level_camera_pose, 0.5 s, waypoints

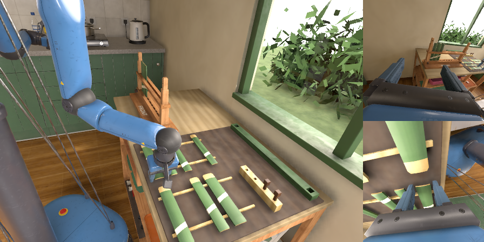R -42 564 544, -13 94 31, -92 0 -39, 47. L -646 295 1278, 98 14 10, 11 0 -99, 94. Base. Camera 589, 4 52 86, 100 -7 0
R490641386487594531408500461047 L338574569598514510511500401094 B500500500

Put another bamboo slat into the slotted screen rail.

R490641386487594531408500461026
